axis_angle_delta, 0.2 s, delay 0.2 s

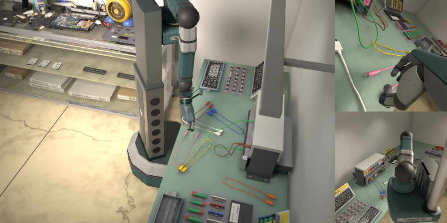R -3 -456 44, 6 -3 -100, -26 -96 1, 13, tips 18 27 107, 18 66 108, 6 43 74. Base. Camera -495 -1496 1255, 24 68 -69, 95 -33 0

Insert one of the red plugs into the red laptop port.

position: 7.5 8.5 -0.4; rotation: 0.07 0.15 0.99 11.8; gripper: 1.3; thumb: 0.0 0.0 0.0; index: 0.0 0.0 0.0; middle: 0.0 0.1 0.0
base: 0.0 0.0 0.0
